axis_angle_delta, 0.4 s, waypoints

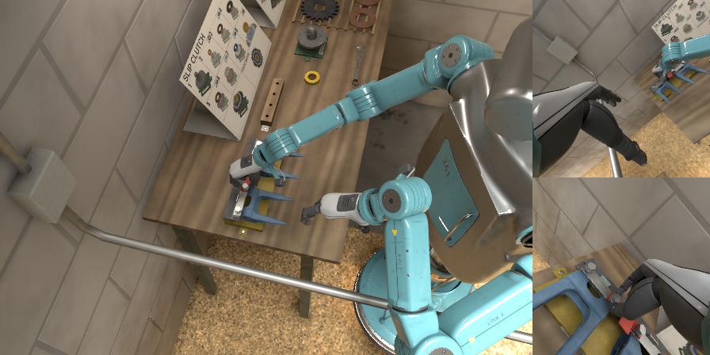R 577 -243 935, 0 0 -100, 97 -22 0, 9, tips 15 30 125, 15 64 125, 6 44 74. L 408 60 1263, 0 0 -100, -90 43 0, 96, tips 15 12 123, 21 -106 124, 4 -107 125. Base. Camera 584 468 2256, -5 -48 -88, -98 18 -5

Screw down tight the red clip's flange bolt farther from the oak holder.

right position: 0.0 0.0 -0.1; rotation: 0.00 -0.01 1.00 28.2; gripper: 0.9; thumb: 0.0 0.0 0.0; index: 0.0 0.0 0.0; middle: 0.0 0.0 0.0
left position: 0.0 0.0 0.0; thumb: 0.0 0.0 0.0; index: 0.0 -0.1 0.0; middle: 0.0 0.0 0.0
base: 0.0 0.0 0.0
